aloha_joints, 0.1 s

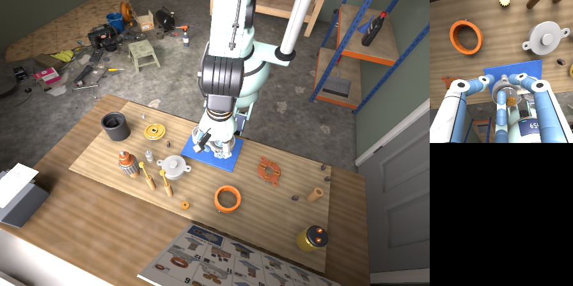R joints -13 23 102 -3 47 145, 462 110 932, 0 0 -100, -64 -77 0, 30, tips 0 -23 147, 20 12 147, -20 12 147. Torso joints 251. Base. Camera 782 206 1438, -54 -17 -82, -36 93 4
[-0.229, 0.397, 1.778, -0.052, 0.814, 2.525, 0.21, 0.000, -0.023, 0.147, 0.020, 0.012, 0.147, -0.020, 0.012, 0.147, 0.251, 0.000, 0.000, 0.000]

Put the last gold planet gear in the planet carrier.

[-0.188, 0.486, 1.586, -0.040, 0.916, 2.421, 0.21, 0.000, -0.023, 0.147, 0.020, 0.012, 0.147, -0.020, 0.012, 0.147, 0.251, 0.000, 0.000, 0.000]
